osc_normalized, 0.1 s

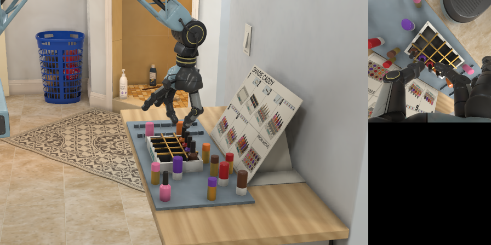R 679 -143 159, -3 6 -100, -52 85 6, 22, tips 0 -24 176, 30 122 159, 0 22 178, -30 121 160. Camera 105 -1649 738, 34 88 -34, 94 -35 4

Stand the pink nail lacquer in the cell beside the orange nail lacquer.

[-0.067, -0.123, -0.008, 0.000, 0.000, 0.000, 0.71, 0.000, 0.000, 0.000, 0.000, 0.000, 0.000, 0.000, 0.000, 0.000, 0.000, 0.007, -0.009]
